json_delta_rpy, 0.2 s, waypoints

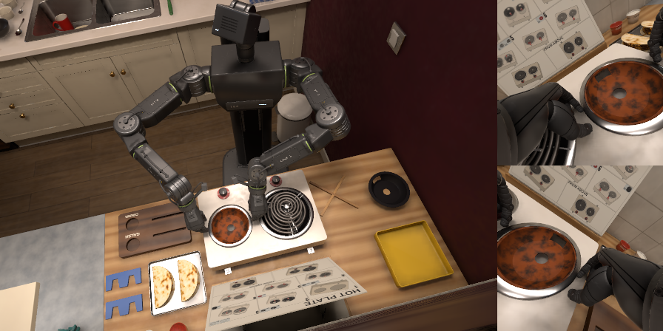R 583 -195 946, -12 18 -98, 98 19 -9, 14, tips 13 21 104, 12 58 105, 5 37 63, -8 34 56, -18 33 50. L 553 -22 946, -4 -22 -98, -98 -16 8, 14, tips 12 -21 104, 12 -58 105, 5 -37 63, -9 -34 55, -17 -33 50. Base. Camera 968 10 2030, -50 -3 -87, 5 100 -6

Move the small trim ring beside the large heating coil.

{"right": {"position": {"x": -0.4, "y": 2.3, "z": 8.0}, "rotation": {"roll": 0.2, "pitch": 0.0, "yaw": 0.3}, "grip": 0.16, "thumb": {"thumb_x": 0.1, "thumb_y": 0.0, "thumb_z": 0.0}, "index": {"index_x": 1.1, "index_y": -1.1, "index_z": 1.0}, "middle": {"middle_x": -0.1, "middle_y": 0.0, "middle_z": 0.0}, "ring": {"ring_x": 0.0, "ring_y": 0.0, "ring_z": 0.1}, "little": {"little_x": 0.6, "little_y": 0.0, "little_z": -0.8}}, "left": {"position": {"x": 0.1, "y": -1.9, "z": 8.3}, "rotation": {"roll": -0.2, "pitch": -0.1, "yaw": -0.3}, "grip": 0.16, "thumb": {"thumb_x": 0.2, "thumb_y": -0.3, "thumb_z": -0.2}, "index": {"index_x": 1.0, "index_y": 0.6, "index_z": 0.0}, "middle": {"middle_x": -0.1, "middle_y": 0.1, "middle_z": 0.0}, "ring": {"ring_x": -0.1, "ring_y": 0.7, "ring_z": 0.0}, "little": {"little_x": 0.3, "little_y": 0.0, "little_z": 0.1}}}
